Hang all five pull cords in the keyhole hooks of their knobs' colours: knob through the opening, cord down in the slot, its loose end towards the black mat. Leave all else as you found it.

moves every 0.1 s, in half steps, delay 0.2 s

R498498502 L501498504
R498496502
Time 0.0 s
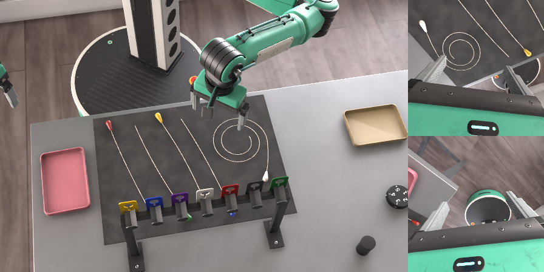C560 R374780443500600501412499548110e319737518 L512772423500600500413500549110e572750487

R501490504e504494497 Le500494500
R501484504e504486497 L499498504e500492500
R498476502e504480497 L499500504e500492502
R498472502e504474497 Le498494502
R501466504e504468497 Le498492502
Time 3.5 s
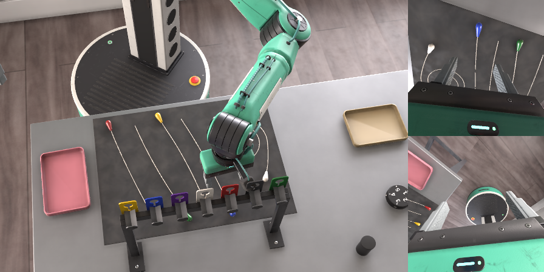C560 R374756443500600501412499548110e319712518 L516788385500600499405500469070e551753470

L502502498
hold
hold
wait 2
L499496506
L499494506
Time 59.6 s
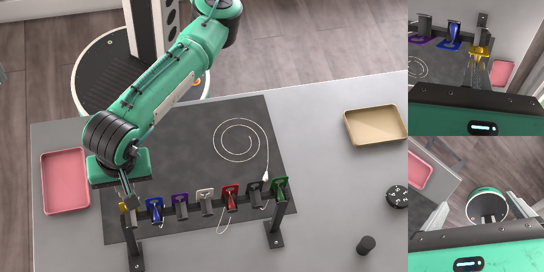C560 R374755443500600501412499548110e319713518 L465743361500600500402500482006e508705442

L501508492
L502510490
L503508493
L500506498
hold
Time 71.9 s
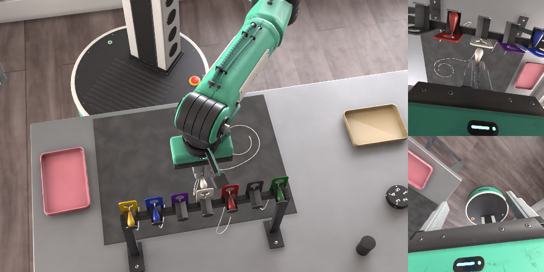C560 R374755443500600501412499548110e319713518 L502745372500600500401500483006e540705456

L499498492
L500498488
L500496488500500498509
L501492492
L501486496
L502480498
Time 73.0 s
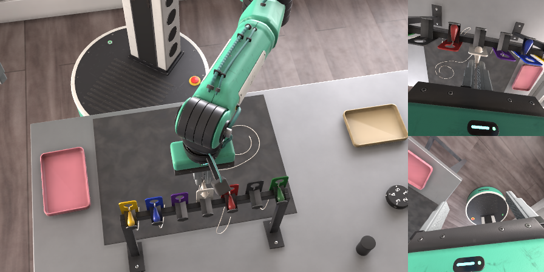C560 R374755443500600501412499548110e319713518 L503742367500600500401500483006e535704453

L501508494
L499504496
hold
hold
hold
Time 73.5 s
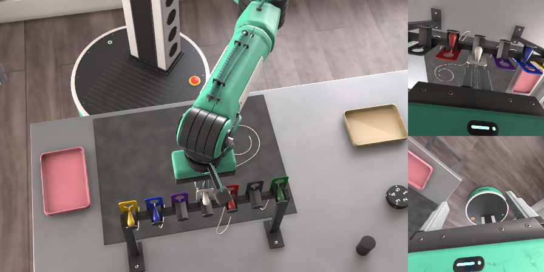C560 R374755443500600501412499548110e319713518 L503745364500600500401500483006e533704451

hold
hold
hold
hold
hold
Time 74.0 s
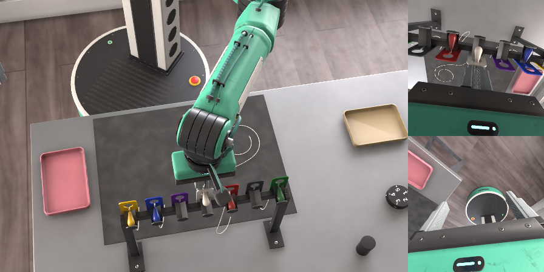C560 R374755443500600501412499548110e319713518 L503745364500600500401500483006e533704451

L499498504500500500510
L499498504500500500504
L499498504500500500516
L498496510
L497496521
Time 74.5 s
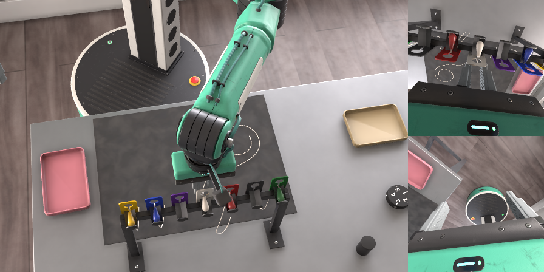C560 R374755443500600501412499548110e319713518 L503745364500600500401500483014e533704451

L497496523
hold
hold
hold
hold
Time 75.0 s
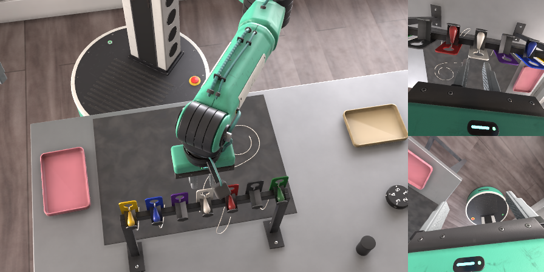C560 R374755443500600501412499548110e319713518 L503745367500600500401500483026e536705453

hold
hold
hold
hold
hold
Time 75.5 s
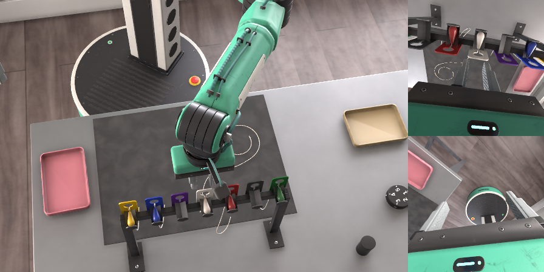C560 R374755443500600501412499548110e319713518 L503745367500600500401500483026e536705453

hold
hold
hold
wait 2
L499494506498500500540
L496480515492500499540
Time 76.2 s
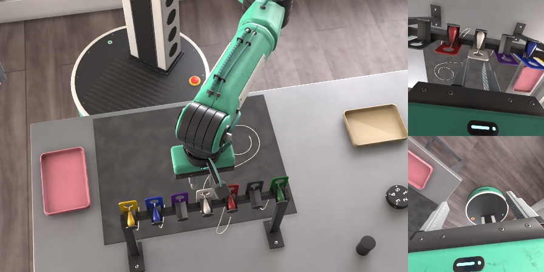C560 R374755443500600501412499548110e319713518 L503745367500600500401500483026e536705453

L495464523486500498540e530492522
L494454529475500496526e543492530
L495452531469498493500e548496535
L494450529467500493500e546500537
L494452527467500495500
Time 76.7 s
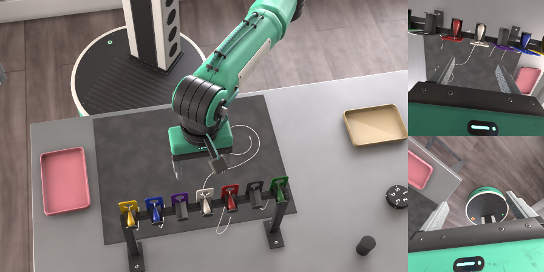C560 R374755443500600501412499548110e319713518 L502737372503598482402500483080e546704460

L492452530467500495500
L492450530467500495500
L494452529473500494500
L494458527481500497500
L497476517492500499500
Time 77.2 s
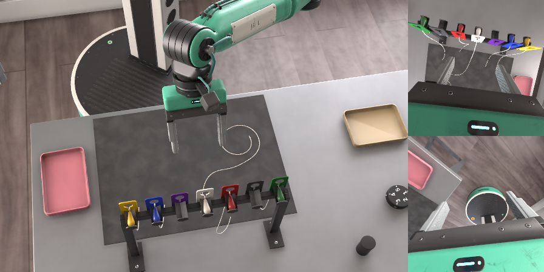C560 R374755443500600501412499548110e319713518 L501724379508588454402500482080e556705468

L499490506
hold
hold
hold
hold
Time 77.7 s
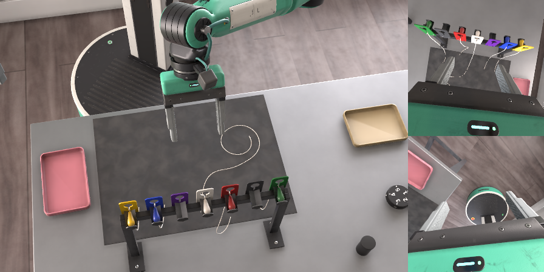C560 R374755443500600501412499548110e319713518 L500722381508587451402500482080e557705469

L499498504
hold
hold
hold
hold
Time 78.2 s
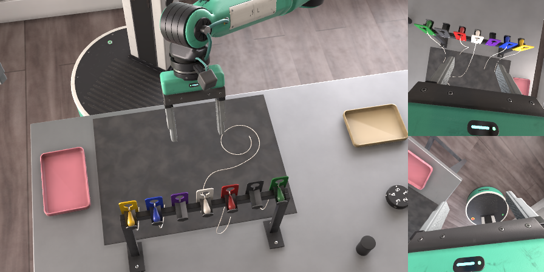C560 R374755443500600501412499548110e319713518 L500722381508587451402500482080e557705469

hold
hold
hold
hold
hold
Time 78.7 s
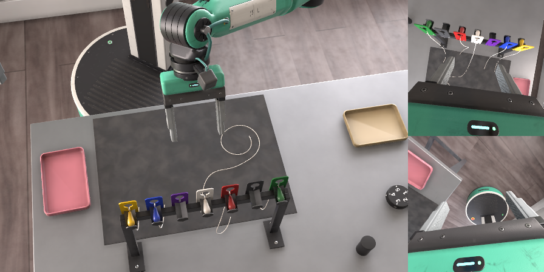C560 R374755443500600501412499548110e319713518 L500722381508587451402500482080e557705469

done
